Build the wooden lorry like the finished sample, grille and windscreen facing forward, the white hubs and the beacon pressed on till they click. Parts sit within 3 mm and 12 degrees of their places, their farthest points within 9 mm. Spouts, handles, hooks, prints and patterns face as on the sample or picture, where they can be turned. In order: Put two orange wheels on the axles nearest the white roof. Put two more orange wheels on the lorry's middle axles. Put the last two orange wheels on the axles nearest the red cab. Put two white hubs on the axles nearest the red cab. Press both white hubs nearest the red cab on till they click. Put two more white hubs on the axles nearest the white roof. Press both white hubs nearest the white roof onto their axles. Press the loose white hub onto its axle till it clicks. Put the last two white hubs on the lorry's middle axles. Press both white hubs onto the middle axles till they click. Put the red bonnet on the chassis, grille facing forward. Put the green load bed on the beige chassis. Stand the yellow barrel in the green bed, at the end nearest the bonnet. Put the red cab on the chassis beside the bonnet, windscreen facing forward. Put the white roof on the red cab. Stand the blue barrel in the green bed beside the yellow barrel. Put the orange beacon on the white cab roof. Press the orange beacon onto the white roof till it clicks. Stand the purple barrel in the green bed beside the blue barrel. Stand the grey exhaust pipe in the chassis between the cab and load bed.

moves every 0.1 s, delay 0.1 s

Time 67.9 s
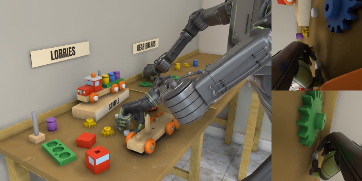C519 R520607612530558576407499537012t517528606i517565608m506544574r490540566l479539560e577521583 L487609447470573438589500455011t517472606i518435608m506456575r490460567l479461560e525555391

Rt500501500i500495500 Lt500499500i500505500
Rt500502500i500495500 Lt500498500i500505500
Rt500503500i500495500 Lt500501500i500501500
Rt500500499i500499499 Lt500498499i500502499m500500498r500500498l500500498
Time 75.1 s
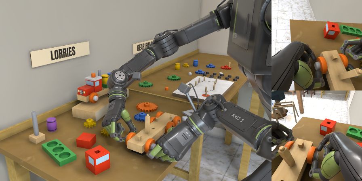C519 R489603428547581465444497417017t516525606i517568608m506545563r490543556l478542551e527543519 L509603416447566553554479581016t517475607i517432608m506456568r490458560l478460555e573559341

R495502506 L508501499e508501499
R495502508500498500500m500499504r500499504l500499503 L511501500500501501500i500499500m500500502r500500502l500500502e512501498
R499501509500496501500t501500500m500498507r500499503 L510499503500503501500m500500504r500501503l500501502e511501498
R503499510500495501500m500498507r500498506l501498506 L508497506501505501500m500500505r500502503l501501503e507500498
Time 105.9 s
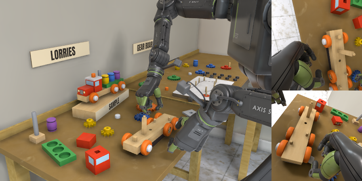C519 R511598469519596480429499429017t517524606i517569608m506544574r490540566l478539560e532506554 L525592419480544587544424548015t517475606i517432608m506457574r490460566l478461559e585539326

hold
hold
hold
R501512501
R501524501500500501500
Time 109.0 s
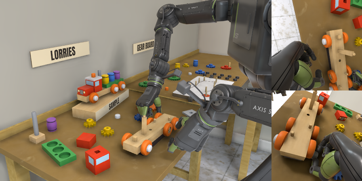C519 R511608469518596481429499429008t518530607i518562609m506544568r490540561l479540555e533515555 L525592419480544587544424548015t517475606i517432608m506457574r490460566l478461559e585539326

R499490502m500500497r500501497l500501498
R499487502
R498484502m500500497r500501498l500501498
R499486502
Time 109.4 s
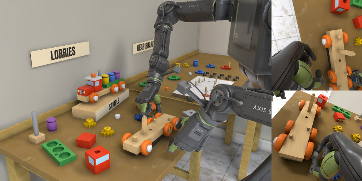C519 R511603469518596481429499429008t518530607i518562609m506544565r490541558l478541553e533510555 L525592419480544587544424548015t517475606i517432608m506457574r490460566l478461559e585539326

R500492501
Rm500501499r500501499l500501499
hold
hold
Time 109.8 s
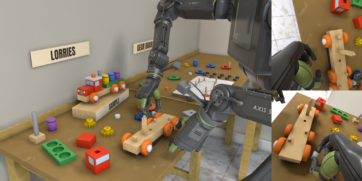C519 R510601470518596481429499429008t518530607i518562609m506545563r490542557l478542551e532508555 L525592419480544587544424548015t517475606i517432608m506457574r490460566l478461559e585539326

R501492501r499501499
R500484499499499501500
R496477493498498502500
R491472485497497504500
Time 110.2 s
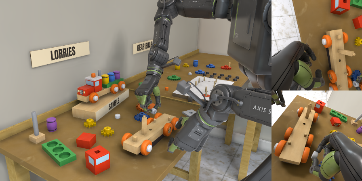C519 R509595468517596479430497428008t518530607i518562609m506545563r490542556l478542551e532504555 L525592419480544587544424548015t517475606i517432608m506457574r490460566l478461559e585539326

R486469476496495505500
R484471473495495504500
R489482482497497503500
R497494494
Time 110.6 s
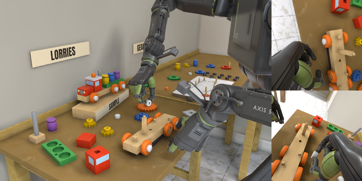C519 R503584458513596475435489425008t518530607i518562609m506545563r489542556l478542551e529497549 L525592418480544588544424548015t517475606i517432608m506457574r490460566l478461559e585539326

hold
hold
hold
B500499500
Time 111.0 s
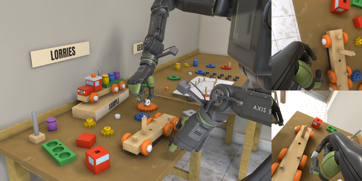C519 R503584458512596475435488425008t518530607i518562609m506545563r489542556l478542551e529497549 L525592419480544587544424548015t517475606i517432608m506457574r490460566l478461559e585539326

B496493500
B490483499
B483470498
B477459498
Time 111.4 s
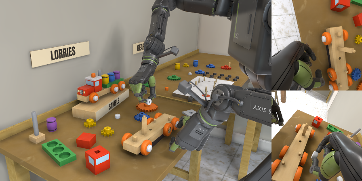C519 R507584464512596475435489425008t518530607i518562609m506545563r489542556l478542551e534497556 L528592424481544588544424548015t517475606i517432608m506457574r490460566l478461559e589539333

B472452498
B471449497
B471449497
B473453498
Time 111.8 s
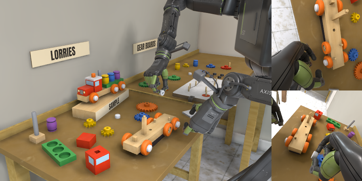C519 R522584488512596474434488425008t518530607i518562609m506545563r489542556l478542551e548497578 L543592448481544588544424548015t517475606i517432608m506457574r490460566l478461559e602539354

B477460498
B482469498
B488480499
B495491500
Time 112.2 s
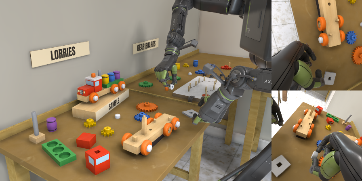C519 R531583502511596474434488426008t518530607i518562609m506545563r489542556l478542551e558497591 L552592462482545588545424548015t517475606i517432608m506457574r490460566l478461559e610539368

hold
hold
hold
hold
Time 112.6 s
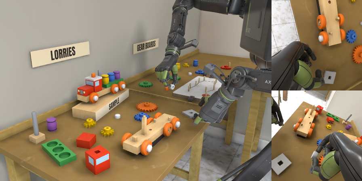C519 R530584501512596475434489426008t518530607i518562609m506545563r489542556l478542551e558497592 L551592461482544588544424547015t517475606i517432608m506457574r490460566l478461559e610539368

hold
hold
hold
hold
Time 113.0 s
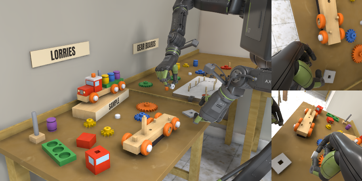C519 R531584502512596475434488426008t518530607i518562609m506545563r489542556l478542551e558497592 L552592462482544588544424548015t517475606i517432608m506457574r490460566l478461559e610539368

hold
R492501490498498502500 L497499497492500506500
R484504480496496504500 L494498493484500511500
R480506474495496505500 L492499491481500513500
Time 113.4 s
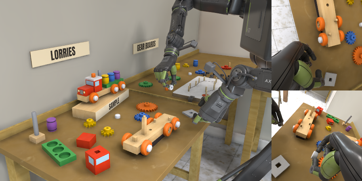C519 R527585497510596472437485424008t518530607i518562609m506545563r489542556l478542551e556500588 L550592460478553582550434556015t517475606i517432608m506457574r490460566l478461559e611542370

R478507472494496505500 L490499491480500514500
R477508471493495505500 L490500492479499515500
R478508471493495506500 L490500493478498514500
R479510472494496506500 L491501493478498513500
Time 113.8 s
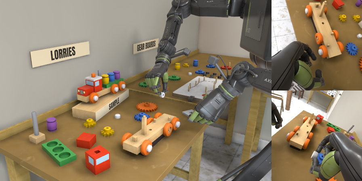C519 R517589484505593464444473422008t518530607i518562609m506545563r489542556l478542551e551509579 L545593455464570562560466572015t517475606i517432608m506457574r490460566l478461559e611552376

R480512472494496505500 L491502493478498513500e497524519
R483515472493496505500 L491504494477498513500e496522520
R486518474493496505500 L490504495477497513500e496522521
R494522482495497504500 L490506496478496512500
